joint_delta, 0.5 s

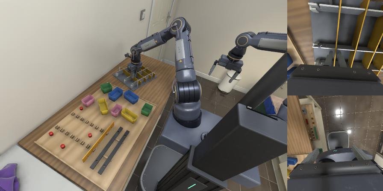R joints -43 25 12 100 -17 74 62, 305 52 283, 0 0 -100, 0 -100 0, 110. L joints 21 44 -61 90 40 50 -17, 282 605 49, 0 -1 -100, 95 -31 0, 16. Torso joints 574. Base. Camera -503 248 695, 68 21 -70, 43 -89 15

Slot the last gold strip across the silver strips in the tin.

R500501500501500499500500 L463369438584408508366500 B500500500
